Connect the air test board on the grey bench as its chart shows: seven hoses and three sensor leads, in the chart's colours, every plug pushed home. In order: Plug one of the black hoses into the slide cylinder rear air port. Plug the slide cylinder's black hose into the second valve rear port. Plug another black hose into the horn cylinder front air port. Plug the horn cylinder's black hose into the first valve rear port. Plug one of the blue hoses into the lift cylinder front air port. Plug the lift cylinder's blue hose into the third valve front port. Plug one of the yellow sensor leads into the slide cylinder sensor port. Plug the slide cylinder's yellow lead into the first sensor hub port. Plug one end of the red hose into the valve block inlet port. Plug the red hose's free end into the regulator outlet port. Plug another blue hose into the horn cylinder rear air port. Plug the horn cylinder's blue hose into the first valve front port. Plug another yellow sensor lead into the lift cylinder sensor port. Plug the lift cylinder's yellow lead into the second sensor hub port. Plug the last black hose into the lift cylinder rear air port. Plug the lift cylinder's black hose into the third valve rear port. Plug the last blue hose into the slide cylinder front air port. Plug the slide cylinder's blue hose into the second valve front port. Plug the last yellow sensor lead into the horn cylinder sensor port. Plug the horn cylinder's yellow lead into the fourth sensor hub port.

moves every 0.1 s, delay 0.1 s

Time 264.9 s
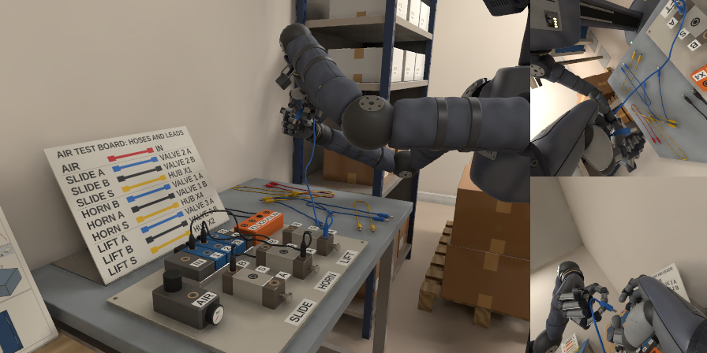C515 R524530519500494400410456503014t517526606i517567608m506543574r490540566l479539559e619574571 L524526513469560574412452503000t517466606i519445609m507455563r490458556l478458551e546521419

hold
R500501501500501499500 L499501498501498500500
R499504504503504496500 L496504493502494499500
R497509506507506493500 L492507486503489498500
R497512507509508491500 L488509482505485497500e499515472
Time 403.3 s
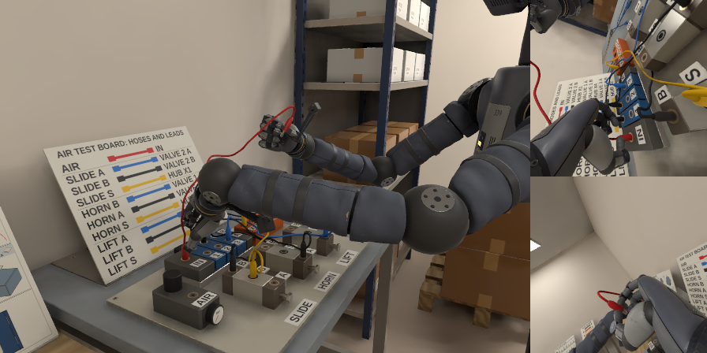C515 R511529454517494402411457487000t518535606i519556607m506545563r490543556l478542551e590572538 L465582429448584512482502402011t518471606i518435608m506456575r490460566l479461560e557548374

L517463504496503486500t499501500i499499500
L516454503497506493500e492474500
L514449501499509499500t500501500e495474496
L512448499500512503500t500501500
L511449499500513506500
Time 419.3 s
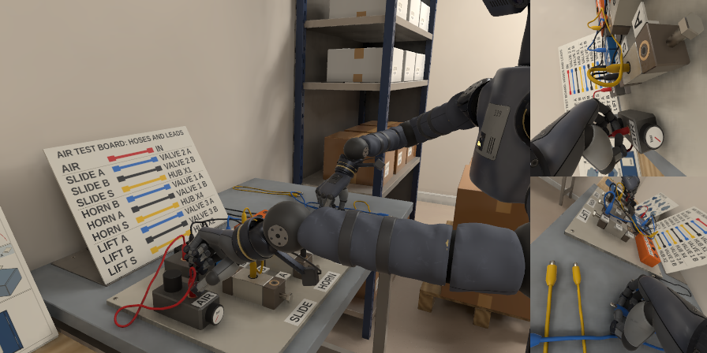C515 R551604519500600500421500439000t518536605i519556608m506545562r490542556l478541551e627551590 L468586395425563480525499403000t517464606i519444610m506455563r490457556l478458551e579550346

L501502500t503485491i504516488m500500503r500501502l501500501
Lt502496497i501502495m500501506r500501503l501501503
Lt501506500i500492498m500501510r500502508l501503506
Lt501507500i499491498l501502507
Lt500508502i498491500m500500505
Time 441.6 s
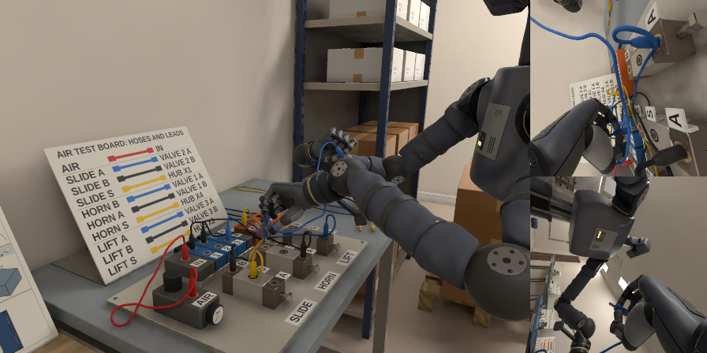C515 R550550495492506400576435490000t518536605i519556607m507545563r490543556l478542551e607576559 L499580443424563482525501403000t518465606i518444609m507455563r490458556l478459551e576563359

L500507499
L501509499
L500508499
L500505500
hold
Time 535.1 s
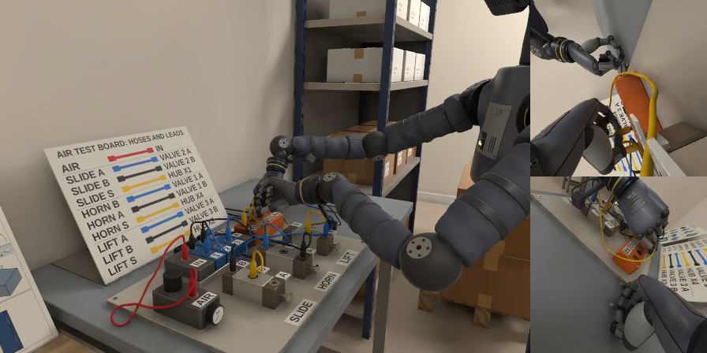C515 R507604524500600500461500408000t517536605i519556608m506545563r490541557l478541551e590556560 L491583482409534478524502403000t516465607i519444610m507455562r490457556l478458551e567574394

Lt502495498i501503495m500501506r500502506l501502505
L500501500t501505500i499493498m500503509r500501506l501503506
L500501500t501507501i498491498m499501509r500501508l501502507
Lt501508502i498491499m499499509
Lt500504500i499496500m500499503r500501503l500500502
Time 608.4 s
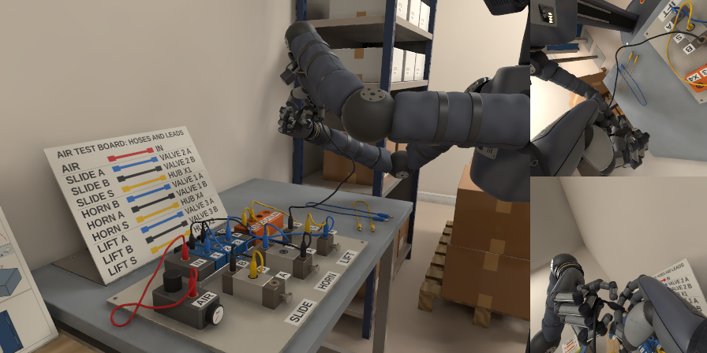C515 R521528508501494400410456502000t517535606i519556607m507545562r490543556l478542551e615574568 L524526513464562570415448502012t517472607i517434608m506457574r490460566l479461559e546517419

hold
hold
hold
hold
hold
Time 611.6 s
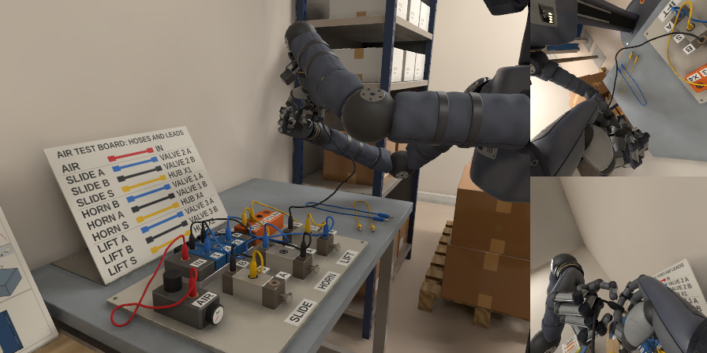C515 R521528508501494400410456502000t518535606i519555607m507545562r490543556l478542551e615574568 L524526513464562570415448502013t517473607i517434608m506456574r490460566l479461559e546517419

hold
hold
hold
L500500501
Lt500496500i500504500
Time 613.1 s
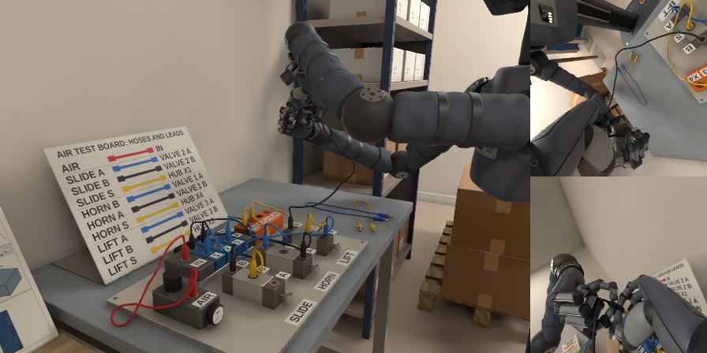C515 R521528508500494400410456502000t518535606i519556607m507545562r490543556l478542551e615574568 L524526514464562570415448502006t517471607i519445609m507457574r490460566l479461559e546517419

Lt502482492i503515489m500500497r500500497l500500497
Rt503514493i503485491 Lt502483492m500500497
Rt501505498i501494497 Lt501487494i502513492m500500497r500500497l501500497
Rt500499500i500501500 Lt501490495i502512493m500500497r500500497
Rt500498500i500502499 Li502512493m500500497l501499498
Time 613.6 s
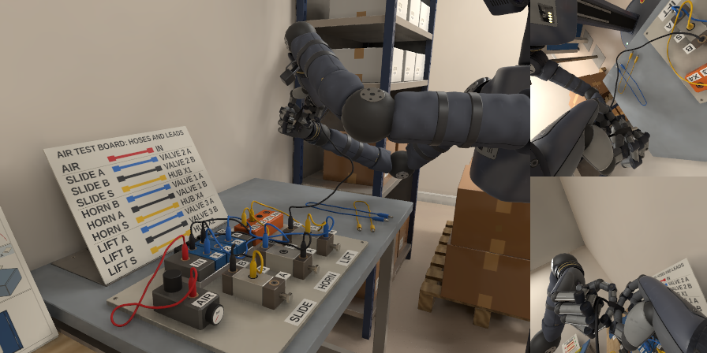C515 R521528508501494400410456502001t518535606i519556607m507545562r490543556l478542551e615574568 L524526514464562570415448502000t518466606i519446608m506456571r490460563l479461556e546517419

Rt501497501i500503500 Lm500500497r500500497l500500498
Rt501496501i500503500 L500500500m500500497l500500498
Rt500494500i499507500m500499505r500498503l500498503 Lm500500497r500499497l500500498
Rt500494500i499506500m500498507r500499503l500499503 Lm500500497r500499497l500499498
Rt500495499m500499508r500498507l500499504
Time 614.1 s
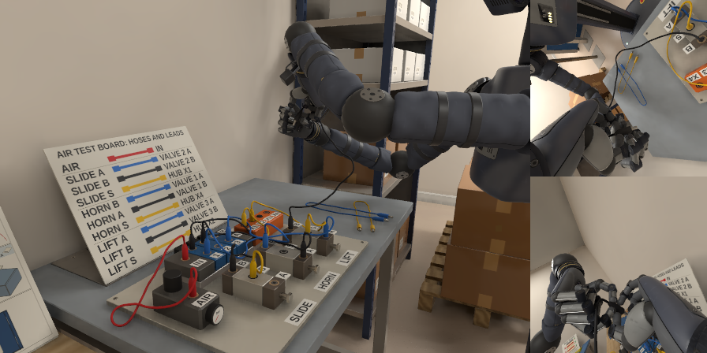C515 R521528508501494400410456502008t518530607i519561607m507545563r490543557l478542552e615574568 L524526514464562570415448502000t518466606i519445609m506456567r490460559l479460553e546517419

Rt500498500m500500506r500500504 Lm500499497r500499498l500499499
R500500502t499498500i499503500m500500505r500500504l501498504
R501501511r500500502
R503503521t499500500r500500502l501499503 Lr499499499l500499499
R506505523t500502500r500500502
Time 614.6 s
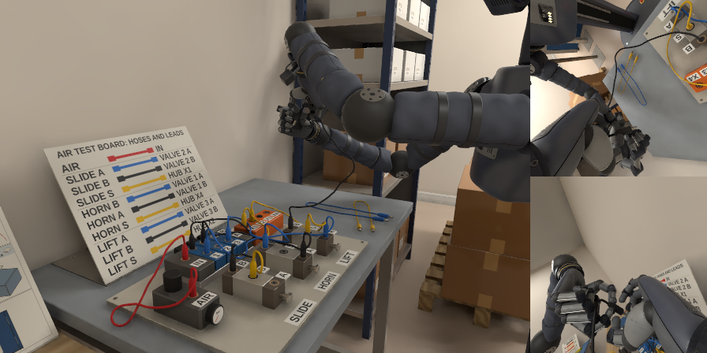C515 R522528510501494400410456502016t517525606i517567607m507543573r490541564l479539558e615573568 L524526514464562570415448502001t518466606i519445609m506455563r490458557l478459551e546517419

R508505520r500500502
R505503512r500499501
hold
R500500499500500500500
hold
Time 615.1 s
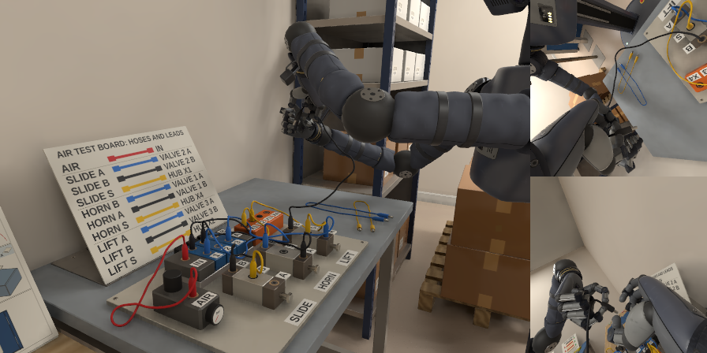C515 R524530519500494400410456503014t517526606i517568607m507543574r490540566l479539559e619574570 L524526514464562570415448502001t518466606i519445609m506455563r490458556l478458551e546517419

R501500501
R502501512 L496502495501496500500
R505504526e507496509 L490506489503491499500
R507507526505499501500 L485510484505487498500
R509509517512497503500 L483511481506485497500
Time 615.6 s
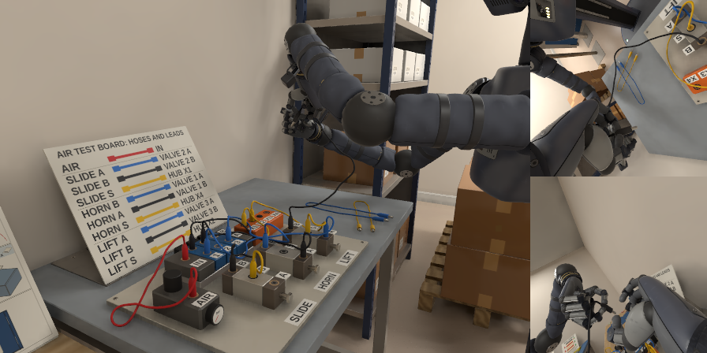C515 R525531524500494400410456503014t517526606i517568607m507543574r490540566l479539559e621573572 L522528511460561569414448496001t518466606i519445609m506455563r490458556l478458551e545519416

R508507507516496505500 L482511479506484497500e500515471
R507507501517495505500 L481512479506483497500e501512471
R506507499517495505500 L481512479506483497500e502513474
R505506499517496505500 L482512480506484498500
R505506499517496505500 L482511480506484498500
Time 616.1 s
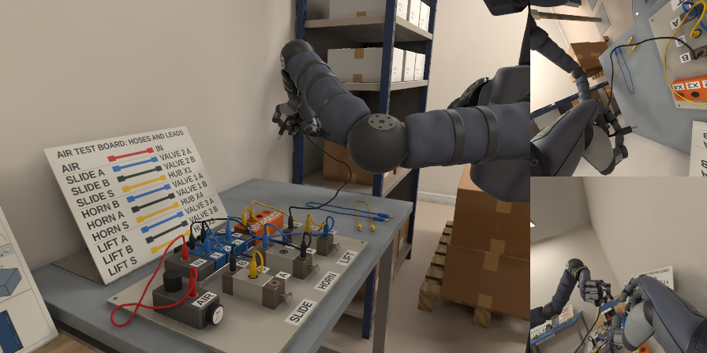C515 R530537529507522403414451483014t517526606i517568607m507543574r490540566l479539559e621566578 L511534500443556560418456464001t518466606i519445609m506455563r490458556l478458551e545528401

R506506499518496504500 L481511480506483497500
R506507498518496504500 L481512480506483497500
R506507498517495505500 L481512480506484498500
R507507498517495505500 L481511481505484498500
R509508498517496505500 L481511481505483497500
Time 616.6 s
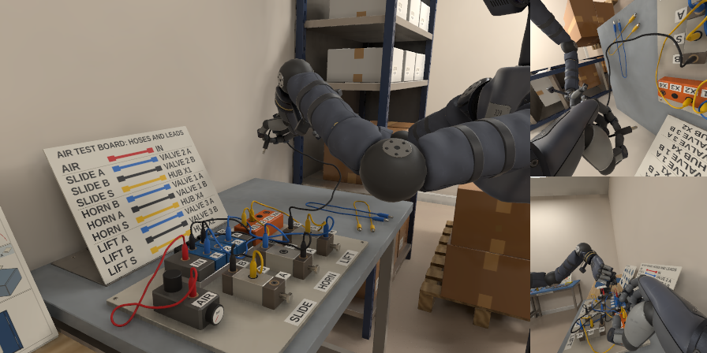C515 R533542528511553416421454460014t517526606i517568607m507543574r490540566l479539559e619558583 L500540489429553545433465435001t518466606i519445609m506455563r490458556l478458551e548535389

R513511498517496505500 L481511481506483497500
R517513496517496505500 L481511481506484498500
R522516495517496505500e514489511 L481511481506484498500
R527519495517495505500 L481511480506483497500
R533523494517495504500 L481512480506483497500
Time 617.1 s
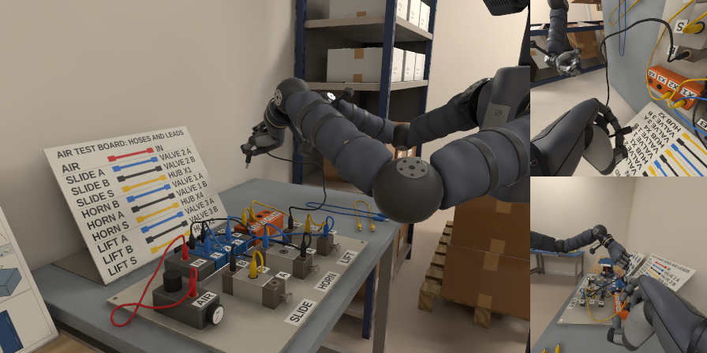C515 R541550527511578439429463440014t517526606i517568607m507543574r490540566l479539559e623552587 L488547477420554527455477414001t518466606i519445609m506455563r490458556l478458551e551541382

R538526493517496504500 L481511481506483498500
R541528493516496505500 L480511481506483498500
R543528492515496504500 L480511481506483498500
R544528492515496504500 L481513481505484498500
R544529492515496504500 L481515482505484498500r500499500
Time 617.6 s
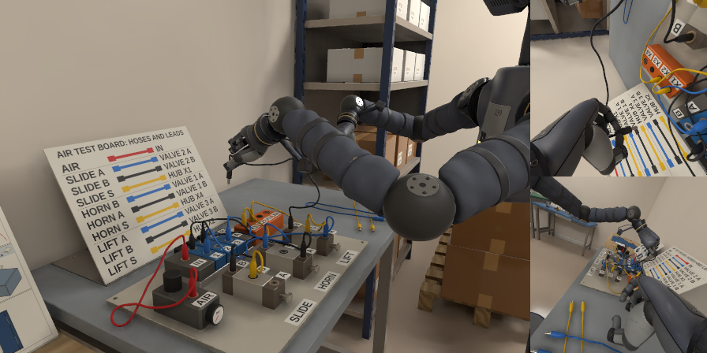C515 R562565525507594467437479426014t517526606i517568607m507543574r490540566l479539559e640546594 L477553466418556506485489402001t518466606i519445609m506455563r490458556l478458551e554546378

R543530492515496504500 L484523484505486498500
R542530493514496504500 L488531489504490499500t501489494i503514492
R537532494512497503500 L493535493502494499500t501488494
R529535495510497502500 L497533497t501491495i503512493
R517534497506498501500 L499531499t501490495
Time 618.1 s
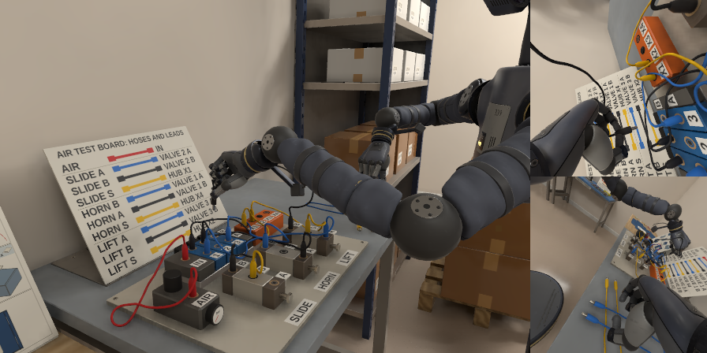C515 R585582522501600495443496418014t517526606i517568607m507543574r490540566l479539559e655533598 L469567458420559493507497400001t518466606i519446609m506455563r490457556l478458551e557553379

R506531499 L500528501i503513493
R501520500 L500518500
R501507500
hold
hold
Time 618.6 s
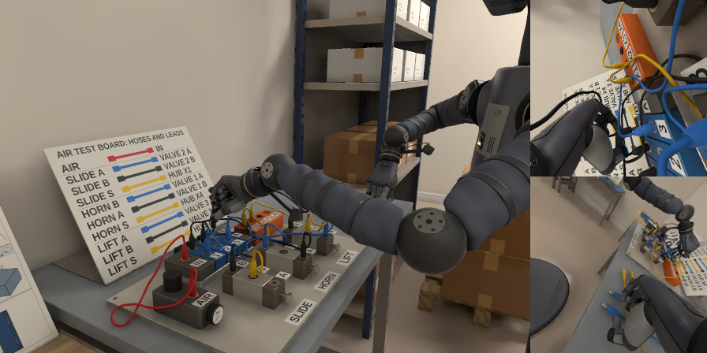C515 R589595521500600500444500417014t517526606i517568607m507543574r490540566l479539559e657535597 L469579458420559493507497400001t518466607i519446610m506455563r490457556l478458551e560558379

hold
R499500500 L500500501
R499503500 L500501501
R500509500 L501505500501500499500
R500514500500499500500 L501508500502500499500
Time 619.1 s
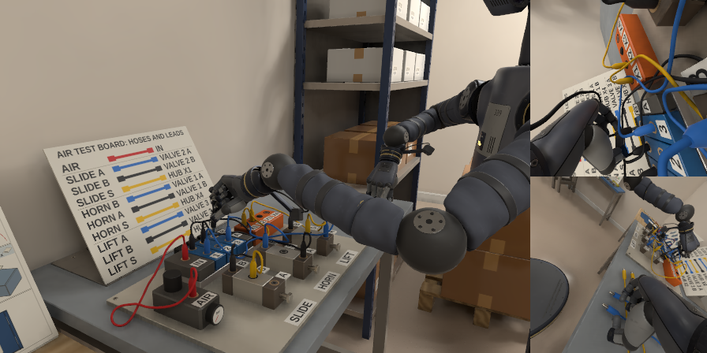C515 R589596521500600500444500417014t517526606i517568607m507543574r490540566l479539559e657536597 L469579458420559493507497400001t518466607i519446610m506455563r490457556l478458551e560558379

R500515501 L500508499
R501514503 L500507499
R503510504
R504506505500500501500 Lt501488493i503515490
Lt501487493
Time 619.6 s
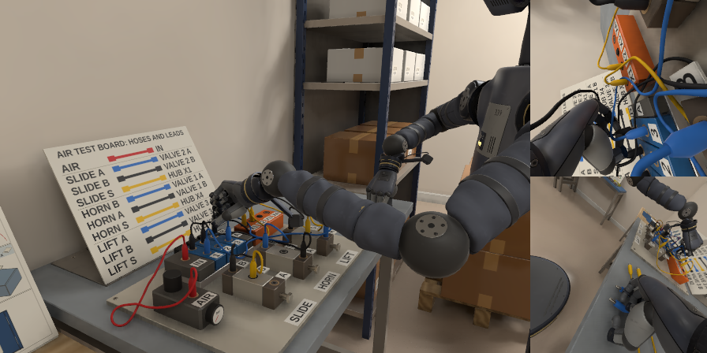C515 R590603522500600500445500416014t517526606i517567607m507543574r490540566l479539559e657538596 L469582458420560494507499400001t517466607i518446610m506455563r490457556l478458551e561559379

R500501501 L499502500
Lt502485492i503517489
Lt503483490i504519486
Lt503482489i504520485
R500500500500499500500 L500504499t503480487i505522483
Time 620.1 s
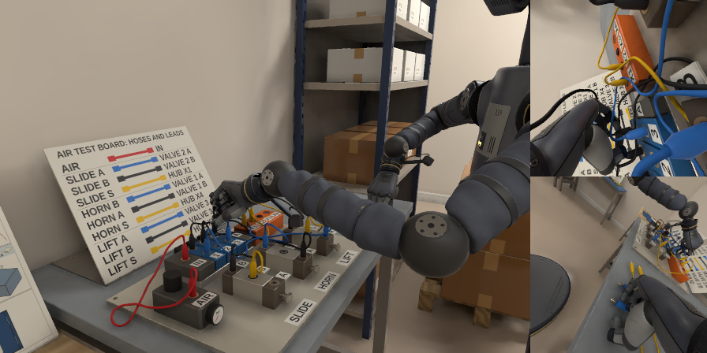C515 R590604523500600500445500416014t517526606i517568607m507543574r490540566l479539559e658537597 L469582458420560494507499400001t517466607i519446609m506455563r490457556l478458551e561559379

R500500500500498500500 L500507499t503478486i505522482
R500500499500498500500 L500510499
R500500499500498499500t500501500i500499500 L499512498
Rt501504500i501495500 L499512498
L500514497
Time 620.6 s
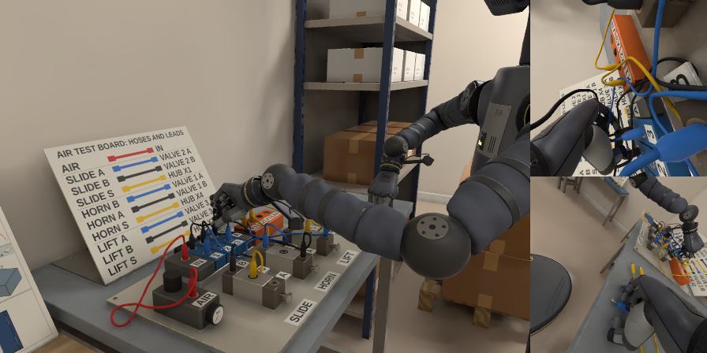C515 R591604523500600500448500415014t517527606i517568607m507543574r490540566l479539559e658537597 L469584458420559494507499400000t517465606i519446609m506455563r490457556l478458551e561560379

Rt500504500i500495500 L500517496
Rt500502500i500495500 L499519495
Rt500502500 L499519495
Rt500502500i500495500
Rt500503500i500495500 L500515496
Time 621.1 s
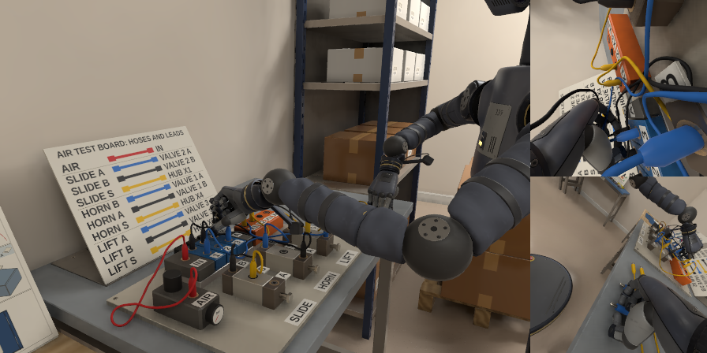C515 R591604523500600500448500415005t517532607i518560608m507543574r490540566l479539559e658537597 L469585458419559495507500400000t515465606i519445609m506455563r490457556l478458551e562561379

Rt500503500i501495500
Rt500500499i500499499
Rt501508495i502492495m500500498r500500498l500500499
Rt502516490i503485490m500500497r500500497l500500497 L500513496
Rt503520488i504482488m500500497 L500507498
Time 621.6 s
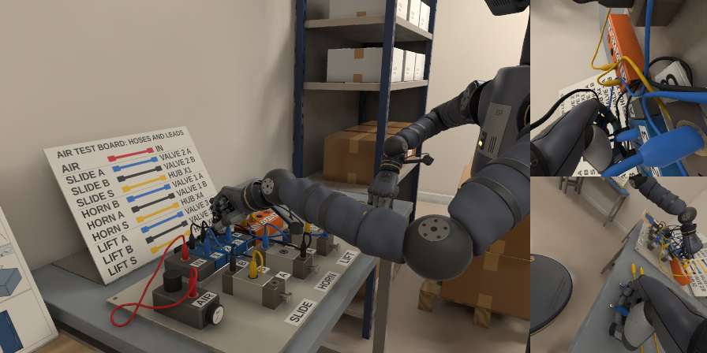C515 R591604523500600500448500415002t517533606i519557607m507543573r490540565l479539559e658537597 L469585458419559495507500400000t515465606i519445609m506455563r490457556l478458551e562561379

Rm500500497r500500497 L500502499
Rt503519490i504481488m500500497r500500497l501501498 L500499500
Rm500500497l501501498 L501497501
Rm500500497r500500497l501501498
Ri504481487m500500497l500500498
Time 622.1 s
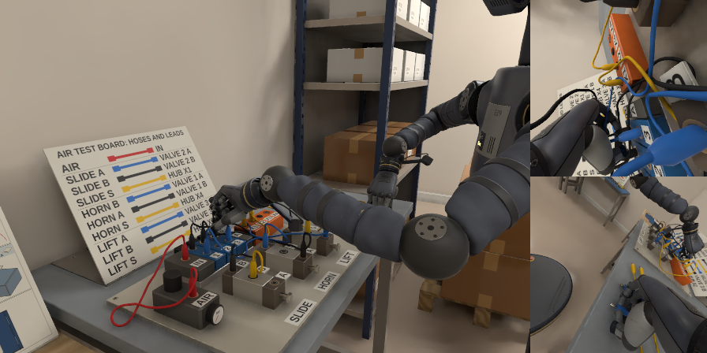C515 R590604523500600500448500415000t518536605i519556607m507543568r490540561l479540555e658537597 L469585458421560494507499400000t517465606i519446609m506455563r490457556l478458551e561560379

Rm500500497r500501497l500500498 Lt503481489i505521485
Lt502486492i503517489m500499499r500499499
Ri504481486m500501498l500501498 L501499500t502490494i503513492
Rr499501498 L501501500r500500499
L500502500t502490494
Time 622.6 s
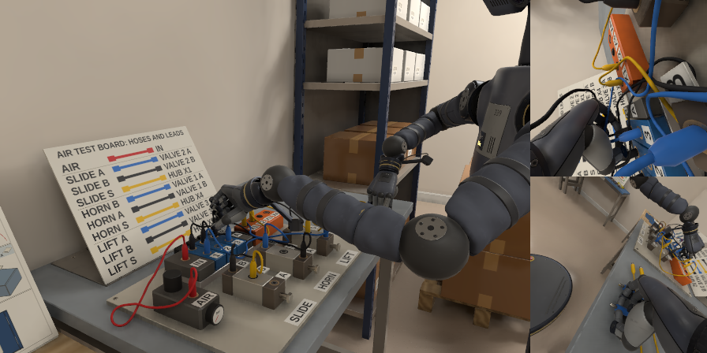C515 R590604523500600500448500415000t518536605i519556608m507544564r491541557l479541552e658537597 L469585458420560494507499400001t517466607i519446609m506454562r490456555l478458550e561560379

L500502500t501494497i501506495m500502503r500501502l501501502
Rm500501499r500502499 Lt501501500i500495497m500502508r500502505l501501503
Lt500505500i499490498m500502511r500503509l501502505
Lt501506501i499490499r500502507
Lt501506501i499492500m500500506
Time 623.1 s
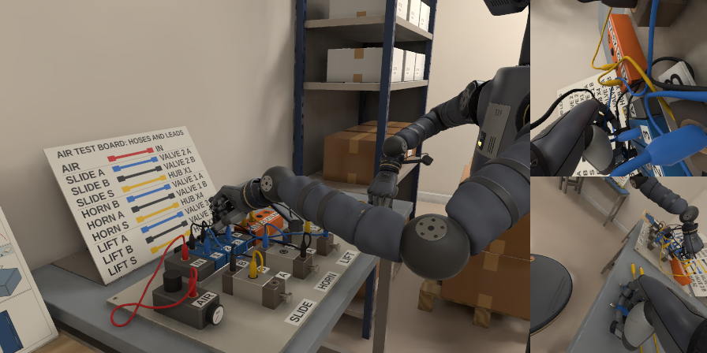C515 R591604522500600500448500415000t518536605i519556608m507545563r490543556l478541551e658537597 L469585458420560494507499400006t517469607i518439607m506457571r490460562l479460554e561560379

Lt500502500i499497501m500499504r500500502l500500502
Lt500500499m500499504r500500502
R500496500 L501499500500500498500t500499499i500501500l500500502
R500483500 L504497501500500493500i500501500m499499502l500500502
R498470501499499501500 L506494501501500489500
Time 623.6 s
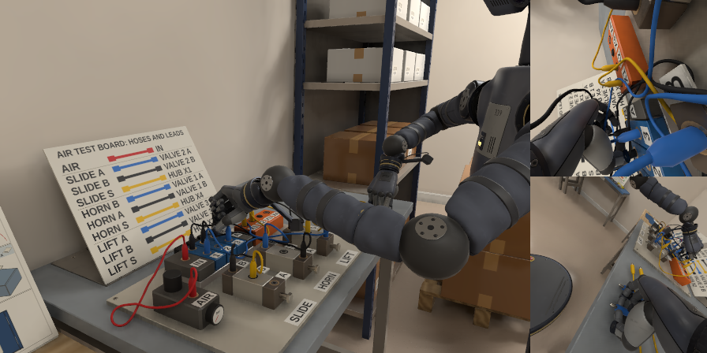C515 R591602523500600500448500415000t518536605i519556608m507545563r490543556l478541551e658537597 L470585458422562494507498400012t518472606i517434608m507456576r490460566l478460558e561560379

R493463504498498503500 L506492501501499487500m499500500
R487462508496497505500 L507492500501499485500m500500499
R481465511494496508500 L510488503502500483500m500500498l500501501
R477468513493495509500 L513483505502501483500t500501500i500499500
R476469515492494510500 L517476507502501482500
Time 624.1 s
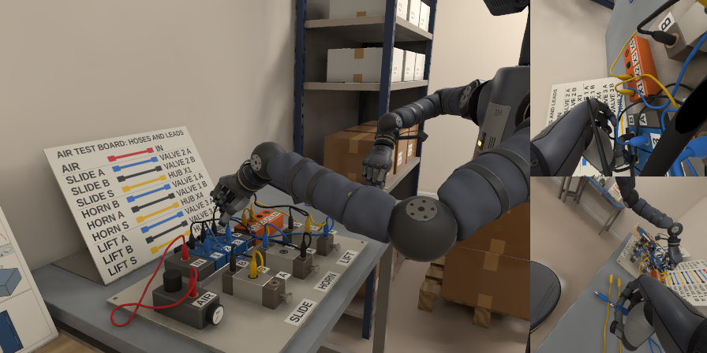C515 R583582526490599493453489412000t518536605i519556608m507545563r490543556l478541551e659523598 L475581459442581495507499400011t518471606i517435608m506456575r490460566l478461559e557554381

R476469515492494510500 L520469507503504483500m500500499l501500500
R476468515492495510500 L521466501506510489500t500501500
R476469514492495510500 L519469494508514493500
R476469513493495510500 L517472489509515495500e502492486
R476469513493494510500 L516474488509516497500
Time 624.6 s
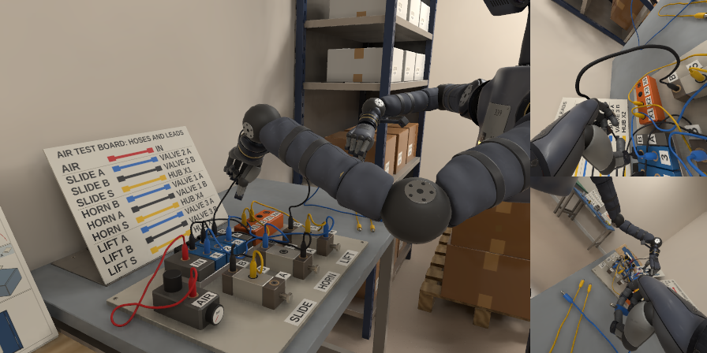C515 R569564534473594477467468411000t518536605i519556608m507545563r490543556l478541551e660519599 L487565460462592511491508401013t518473606i518434608m506456574r490460566l479461559e554547381

R476469515492494509500t503518491i505481485 L517478489509516497500
R477468516492495509500 L518483491509516497500
R478468516492495510500e482522498 L519488491510517497500
R478468515493495510500e478522497 L520492492510517497500m500500501
R478468515493495510500e475522496 L521496492509516497500
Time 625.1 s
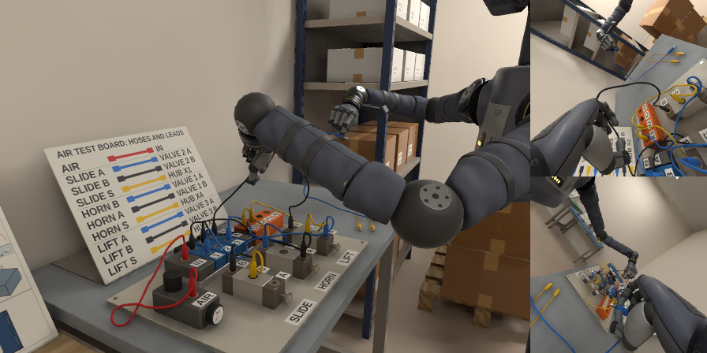C515 R556546542460583460484451414000t518536605i519556607m507545563r490543556l478541551e653531598 L497554456475589538462527412013t518473606i518434608m506456574r490460566l479461559e556547376

R479468515492494510500e472519495 L521498493509516497500
R480468516492494510500e470516494 L521499495509516497500
R480467516493495510500 L522499495509517497500
R480466515493495509500 L522499495509517497500
R482465514492495509500 L521499495509516497500
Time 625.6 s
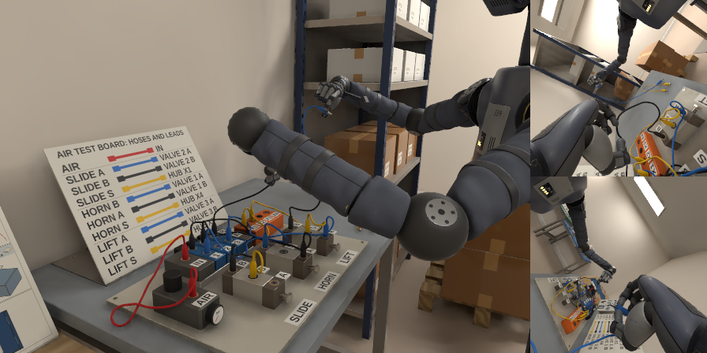C515 R544527550451567445504438422000t518536605i519556607m507545563r490543556l478541551e637541595 L510552453495581558439543434013t518473606i517434608m506456575r490460566l479461559e558551375

R484464512492495510500 L521499495509516497500
R487463511492495511500 L521498495509516497500
R491461509492494511500 L522498496509517497500
R495459507493494511500 L522499496509517497500
R498459504493495510500e473494488 L521499496509516497500
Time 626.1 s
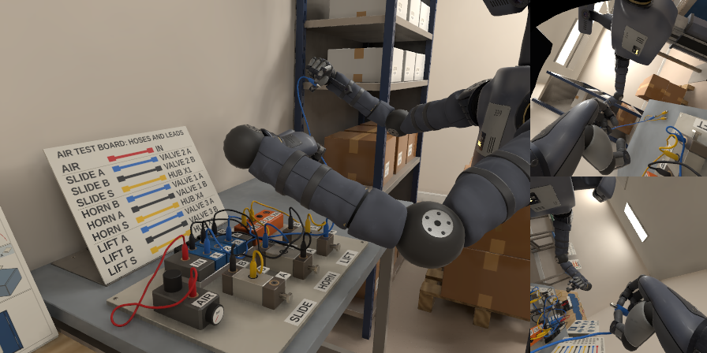C515 R537505556446547430525429434000t518536605i519556607m507545563r490543556l478541551e618541590 L523551451519569570425556464013t518473606i517434608m506456575r490460566l479461559e558555379

R500459502492495510500e476492489 L521498496509516497500
R502459501492495510500e475491488 L522498496509517497500
R504459501492495510500e475490487 L521498497509516497500e500504506
R504460501492495510500 L518499497507514497500e499496498
R504459500493494510500 L513499498505510498500e497491493
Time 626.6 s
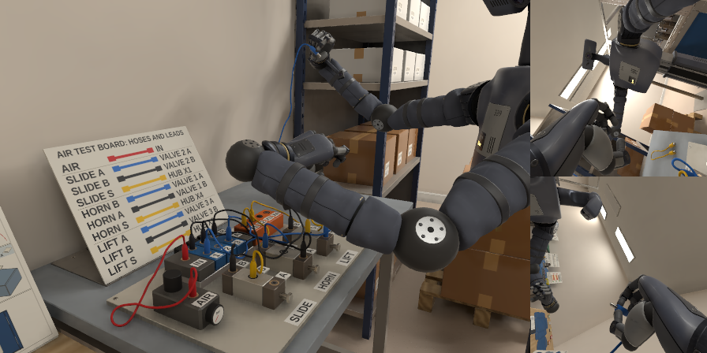C515 R538482557447525419545427448000t518536605i519556607m507545563r490543556l478541551e603536583 L536549449543555571423563498013t518473606i517434608m506456575r490460566l479461559e559559383

R505458499493494510500 L507499499503505499500e498493495
R504460499492495509500e480480487
R503464500493496508500e480482484
R502473500495497507500e485484488
R501485500497498504500e493490494
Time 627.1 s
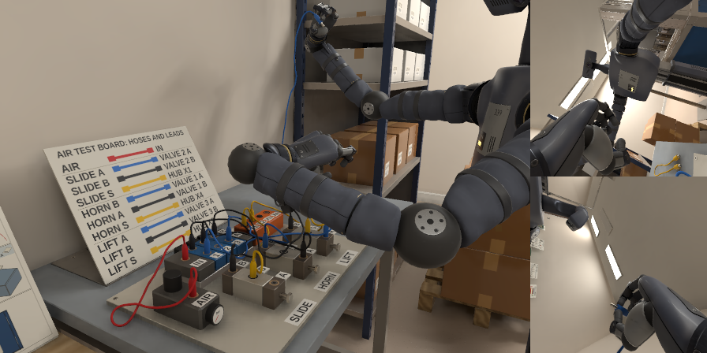C515 R540460556453506412562431462000t518536605i519556607m507545563r490543556l478541551e592525577 L538549448549552570424564506013t518473606i517434608m506456575r490460566l479461559e558557381

Re499497499
hold
hold
hold
L500500499
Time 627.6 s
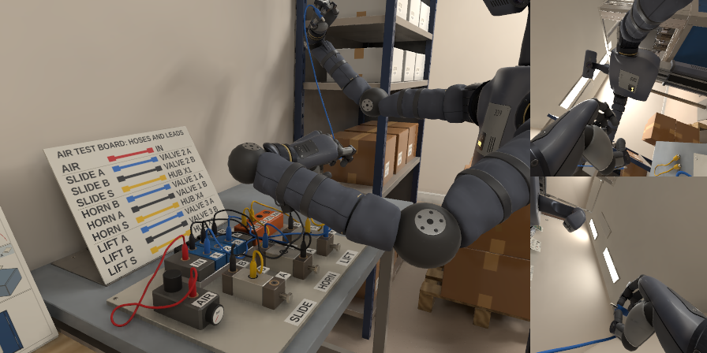C515 R540458557454503411564432464000t518536605i519556607m507545563r490543556l478541551e591522575 L538549448549552570424564506013t518473606i517434608m506456575r490460566l479461559e558557381

L500500499
R500500500 L500500499
hold
hold
hold
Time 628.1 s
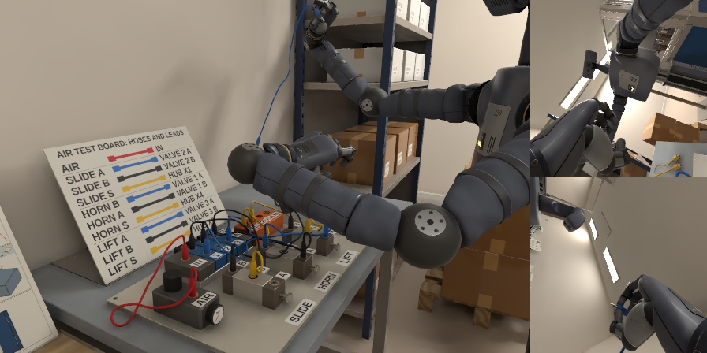C515 R540458557454503411564432464000t518536605i519556607m507545563r490543556l478541551e591522575 L538549448549552570424564506013t518473606i517434608m506456575r490460566l479461559e558557381

Rt502518491i505481484
hold
hold
hold
hold
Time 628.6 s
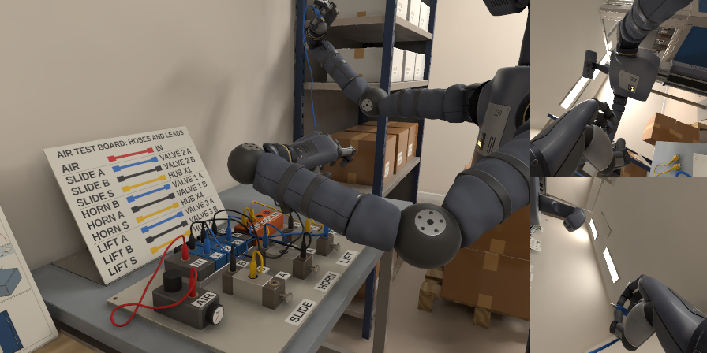C515 R540458556454503411564432464000t518536605i519556607m507545563r490543556l478541551e591522575 L538549448549552570424564506013t518473606i517434608m506456575r490460566l479461559e558557381

hold
hold
hold
hold
hold
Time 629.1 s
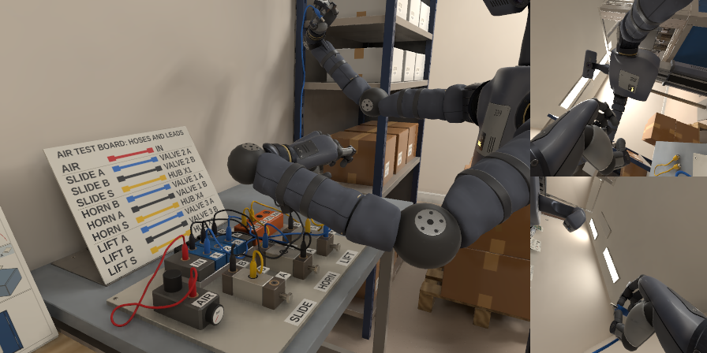C515 R540458556454503411564432464000t518536605i519556607m507545563r490543556l478541551e591522575 L538549448549552570424564506013t518473606i517434608m506456575r490460566l479461559e558557381

hold
hold
hold
hold
hold
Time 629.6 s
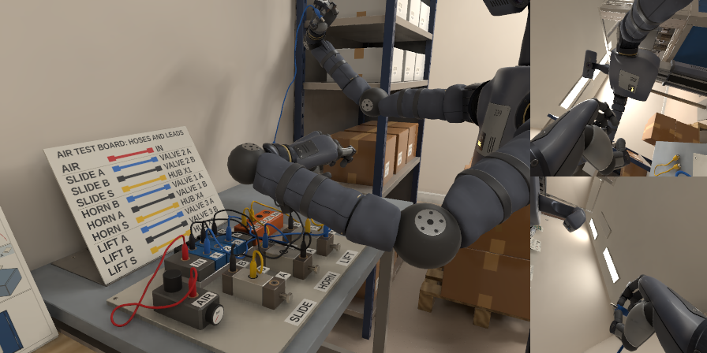C515 R540458556454503411564432464000t518536605i519556607m507545563r490543556l478541551e591522575 L538549448549552570424564506013t518473606i517434608m506456575r490460566l479461559e558557381

hold
hold
hold
hold
hold
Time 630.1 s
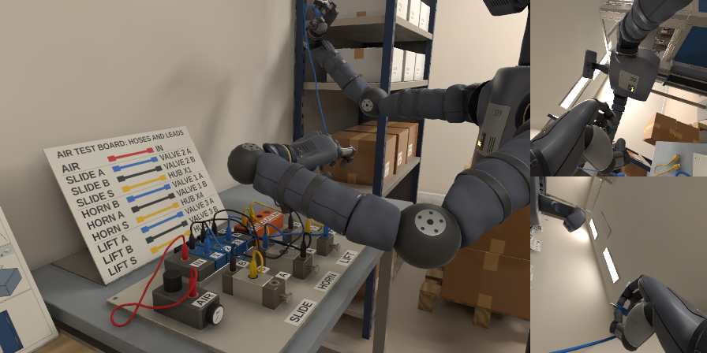C515 R540458556454503411564432464000t518536605i519556607m507545563r490543556l478541551e591522575 L538549448549552570424564506013t518473606i517434608m506456575r490460566l479461559e558557381

hold
hold
hold
hold
Rt503517492
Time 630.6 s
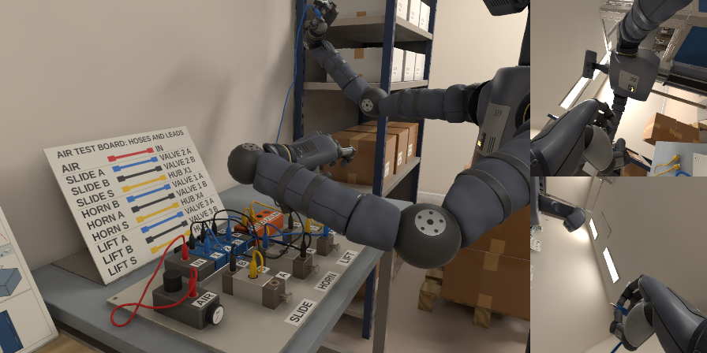C515 R540458556454503411564432464000t518536605i519556607m507545563r490543556l478541551e591522575 L538549448549552570424564506013t518473606i517434608m506456575r490460566l479461559e558557381

hold
hold
hold
hold
hold
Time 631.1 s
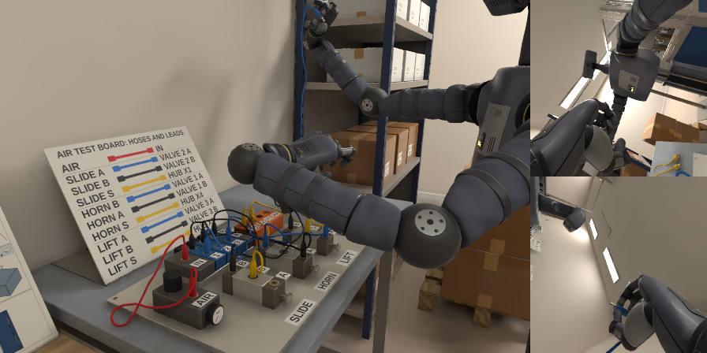C515 R540458556454503411564432464000t519535606i519555607m507545563r490543556l478541551e591522575 L538549448549552570424564506013t518473606i517434608m506456575r490460566l479461559e558557381

hold
hold
hold
hold
hold
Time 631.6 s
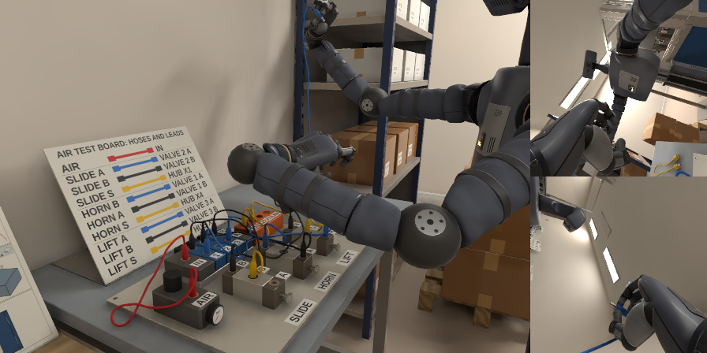C515 R540458556454503411564432464000t519535606i519555607m507545563r490543556l478541551e591522575 L538549448549552570424564506013t518473606i517434608m506456575r490460566l479461559e558557381

hold
hold
hold
hold
hold
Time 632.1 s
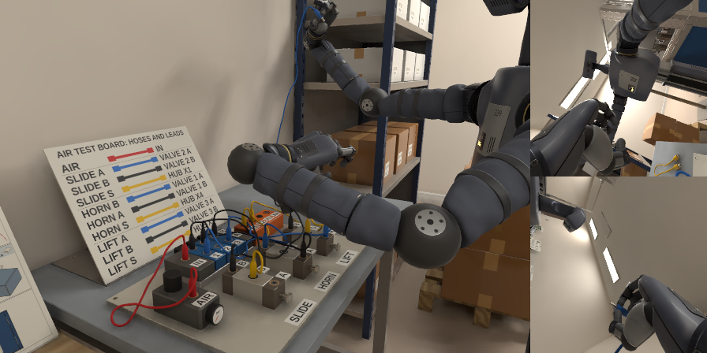C515 R540458556454503411564432464000t519535606i519555607m507545563r490543556l478541551e591522575 L538549448549552570424564506013t518473606i517434608m506456575r490460566l479461559e558557381

hold
hold
hold
Rt501518491i505481484
hold
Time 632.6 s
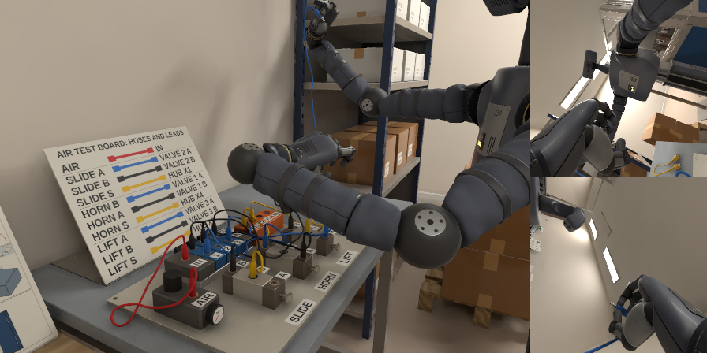C515 R540458556454503411564432464000t519535606i519555607m507545563r490543556l478541551e591522575 L538549448549552570424564506013t518473606i517434608m506456575r490460566l479461559e558557381

hold
hold
hold
hold
hold
